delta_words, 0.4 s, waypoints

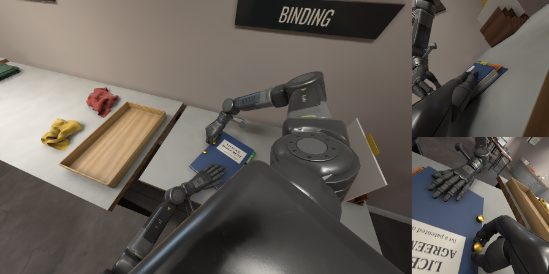R 49 641 449, 0 100 1, -82 0 -57, 17, tips 15 30 125, 24 61 126, 6 62 126, -10 40 66, -21 39 59. L 29 715 239, 36 89 27, -73 46 -52, 28, tips 49 -105 74, 27 -143 97, 4 -153 102, -18 -144 97, -40 -123 85. Base. Head -41 53. Camera 1457, 0 80 60, 100 0 0

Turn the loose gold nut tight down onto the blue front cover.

R right 2 down 2 away 1 cw 15 close 17t504535485i497482492m499483491r500500495l501500497 L left 7 down 24 near 5 tipnear 3 tipleft 4 close 15t501501502i498514513m497516514r500505506l500500500 B500500500 E501500
